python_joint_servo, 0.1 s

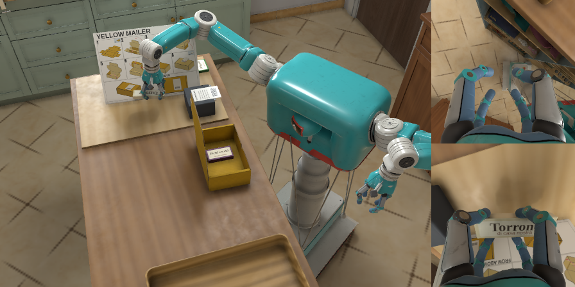R joints 117 110 -107 95 -77 92 -83, 374 -590 113, 4 -6 -100, -4 -100 5, 55, tips 0 -37 123, 36 0 123, 0 32 122, -31 0 122. L joints 91 108 -55 129 -60 88 6, 336 351 172, 21 -13 -97, 72 -66 24, 46, tips 0 29 123, 30 0 123, 0 -30 123, -29 0 123. Torso joints 325. Base. Camera 1248 552 1329, -50 -46 -73, -66 75 -2
right.servo_j([2.048, 1.927, -1.873, 1.656, -1.344, 1.614, -1.451])
right.gripper.move(0.055)
right.move_thumb(0.000, -0.037, 0.123)
right.move_index(0.036, 0.000, 0.123)
right.move_middle(0.000, 0.032, 0.122)
right.move_ring(-0.031, 0.000, 0.122)
left.servo_j([1.593, 1.885, -0.962, 2.252, -1.051, 1.537, 0.097])
left.gripper.move(0.046)
left.move_thumb(0.000, 0.029, 0.123)
left.move_index(0.030, 0.000, 0.123)
left.move_middle(0.000, -0.030, 0.123)
left.move_ring(-0.029, 0.000, 0.123)
torso.move(0.325)
base.move(0.000, 0.000, 0.000)

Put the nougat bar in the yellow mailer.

right.servo_j([2.086, 2.016, -1.800, 1.860, -1.328, 1.700, -1.351])
right.gripper.move(0.040)
right.move_thumb(0.000, -0.026, 0.120)
right.move_index(0.015, 0.000, 0.116)
right.move_middle(0.000, 0.014, 0.116)
right.move_ring(-0.014, 0.000, 0.116)
left.servo_j([1.593, 1.886, -0.962, 2.253, -1.052, 1.536, 0.097])
left.move_ring(-0.030, 0.000, 0.123)
